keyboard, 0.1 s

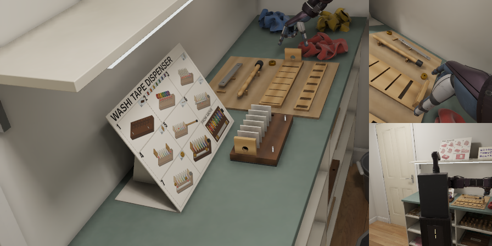R 302 694 1565, -11 97 -23, -91 0 42, 58, tips 12 -9 104, 13 87 104, 5 36 62, -8 34 56, -18 33 50. Base. Camera 785, -7 53 85, 99 14 0

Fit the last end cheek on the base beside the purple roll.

> a2 x1
